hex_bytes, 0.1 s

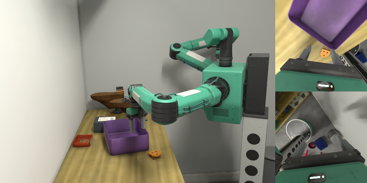R 624 327 2037, 0 100 0, 44 0 90, 110. L -20 540 1333, -1 100 0, 76 0 64, 69. Base. Camera 1469, -1 24 97, 100 4 0

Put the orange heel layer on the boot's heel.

8008008008008008000007018838288088018915F4800800800
